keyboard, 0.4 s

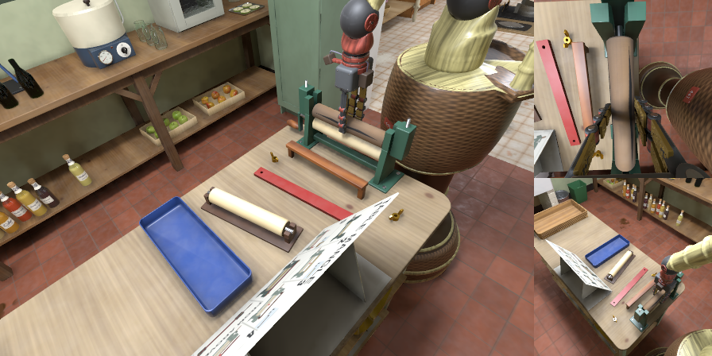R 178 516 701, 1 100 1, 73 -1 68, 44. Base. Camera 659, -8 71 70, 99 12 0

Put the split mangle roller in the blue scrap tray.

> a1 r33 s1 x9
